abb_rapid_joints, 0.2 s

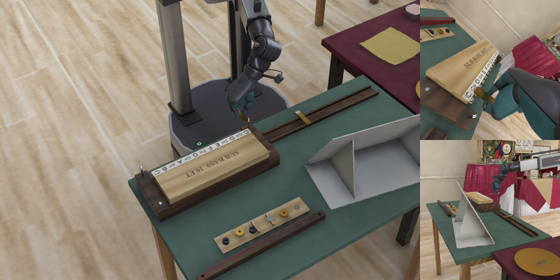R joints 18 80 113 -37 -71 80, 618 -292 138, -1 1 -100, 2 -100 -1, 0, tips 15 36 122, 16 63 122, 7 32 70, -8 28 64, -17 31 56. Torso joints 696. Base. Camera 1743 -938 1334, -64 30 -71, 48 87 -7
MoveAbsJ [18.4,79.6,112.8,-36.5,-70.5,79.7], vmax, fine, tool0;
g_MoveTo 0.0;
Set_thumb [14.7,35.6,121.6];
Set_index [15.6,63.2,122.3];
Set_middle [6.9,32.1,69.9];
Set_ring [-7.9,28.4,64.4];
Set_little [-17.0,31.1,56.3];
Set_torso [696.0];
Set_base [0.0,0.0,0.0];

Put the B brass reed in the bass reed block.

MoveAbsJ [23.3,79.1,123.4,-36.5,-67.1,76.2], vmax, fine, tool0;
g_MoveTo 0.5;
Set_thumb [16.2,50.4,115.7];
Set_index [17.6,48.8,118.5];
Set_middle [6.9,32.0,69.6];
Set_ring [-8.0,28.4,63.2];
Set_little [-16.2,30.3,57.3];
